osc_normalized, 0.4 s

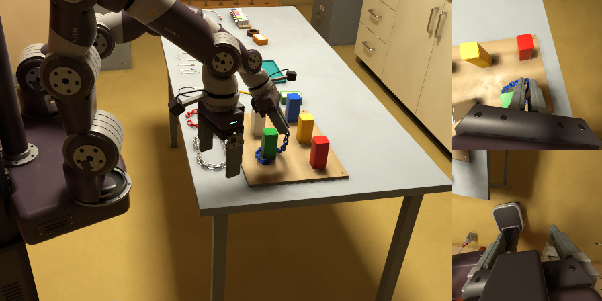R 276 -308 1108, 0 0 -100, 0 -100 0, 94. L 645 -59 938, 38 -34 -86, -67 -74 -1, 12. Base. Camera -185 -1045 1706, 45 70 -56, 85 -53 3

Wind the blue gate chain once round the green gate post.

[0.000, 0.000, 0.000, 0.000, 0.000, 0.000, -1.00, -0.359, 0.091, -0.245, 0.008, 0.008, 0.019, 1.00, 0.000, 0.000, 0.000]
